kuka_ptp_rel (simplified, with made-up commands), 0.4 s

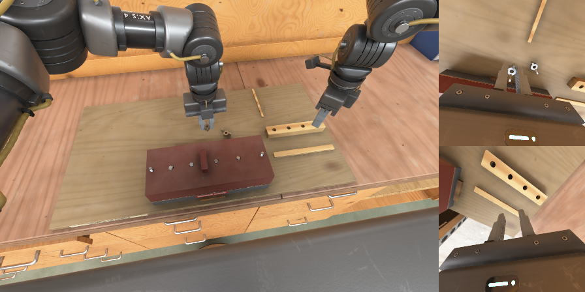R joints 120 50 -121 124 -74 11 -66, 438 -348 142, 0 0 -100, 71 -70 0, 29. L joints 102 -8 -110 80 -70 15 0, 514 -37 83, 0 0 -100, 3 -100 0, 17. Torso joints 802. Base. Head -9 57. Camera 119 -13 564, 54 -9 -84, -16 -99 0

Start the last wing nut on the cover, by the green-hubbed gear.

R: PTP_REL {A1 -6.02, A2 -12.50, A3 2.59, A4 -4.25, A5 4.13, A6 -1.74, A7 8.87}
L: PTP_REL {A1 4.81, A2 5.96, A3 1.00, A4 13.87, A5 1.06, A6 0.23, A7 35.17}
L: GRIP(0.0)
SET_torso({t1 0.8})
